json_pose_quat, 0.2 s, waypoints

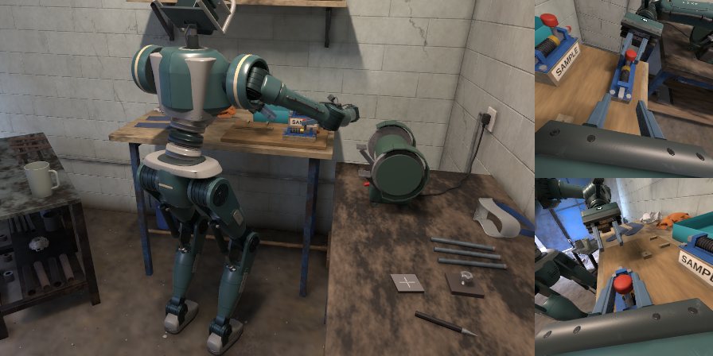R 489 -237 924, -18 94 -28, 98 19 -1, 28. L 438 -102 939, 28 -76 -59, -93 -36 1, 44. Base. Camera -1097 -914 1424, 80 43 -41, 49 -87 2
{"right": {"position": [0.489, -0.237, 0.924], "rotation": [0.464, -0.511, -0.615, -0.381], "gripper": 0.028}, "left": {"position": [0.438, -0.102, 0.939], "rotation": [0.261, 0.735, -0.505, 0.370], "gripper": 0.044}, "base": [0.000, 0.000, 0.000]}

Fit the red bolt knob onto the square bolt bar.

{"right": {"position": [0.489, -0.238, 0.922], "rotation": [0.464, -0.513, -0.612, -0.382], "gripper": 0.000}, "left": {"position": [0.438, -0.101, 0.939]}}
